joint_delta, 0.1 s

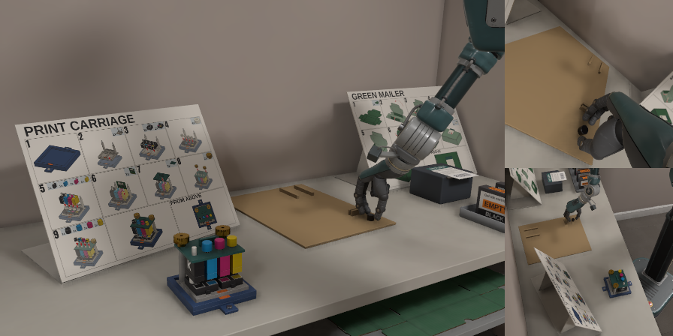R joints -10 80 -52 99 -11 -37 123, 307 -477 27, 1 -1 -100, 83 -56 1, 27, tips 15 26 125, 24 68 125, 6 68 126, -10 40 66, -21 39 60. Torso joints 911. Base. Camera 53 692 445, 42 -87 -26, -90 -44 1

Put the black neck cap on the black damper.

R500490500489494503500500t500500500i500500500m500500499r500500501l500500500 B500500500
